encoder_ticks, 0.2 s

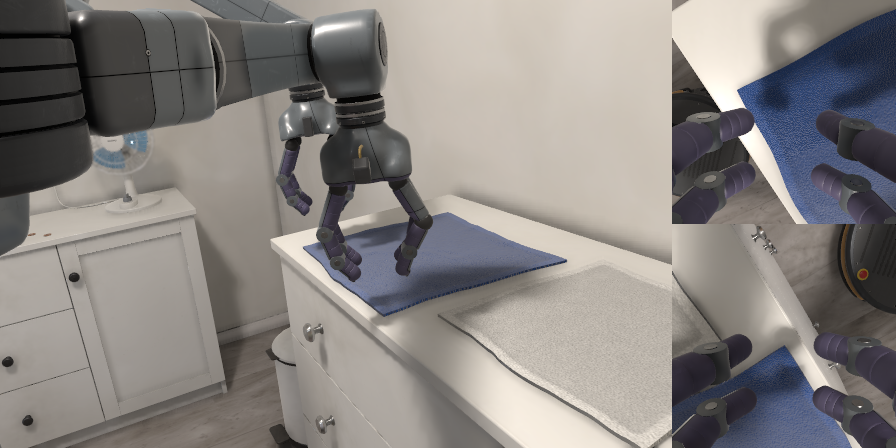R joints 86 -10 -91 85 85 -88 -100, 480 295 1041, 3 2 -100, -97 -26 -3, 43, tips 22 -31 176, 22 31 176, -22 31 176, -22 -31 176. L joints 34 137 -63 124 -66 55 6, 317 527 1051, 2 2 -100, 96 26 3, 43, tips 22 32 176, 22 -31 176, -22 -31 176, -22 31 176. Torso joints 725. Camera 673 -338 1313, -34 88 -31, 94 33 -10
3031,1933,1009,3012,3016,1045,908,43,22,-31,176,22,31,176,-22,31,176,-22,-31,176,2431,3604,1331,3464,1299,2673,2112,43,22,32,176,22,-31,176,-22,-31,176,-22,31,176,725

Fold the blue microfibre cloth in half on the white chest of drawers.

3026,1896,1001,2973,3011,1051,799,44,22,-32,176,22,32,176,-22,32,176,-22,-32,176,2414,3610,1313,3469,1304,2641,2201,44,22,32,176,22,-31,176,-22,-31,176,-22,31,176,725
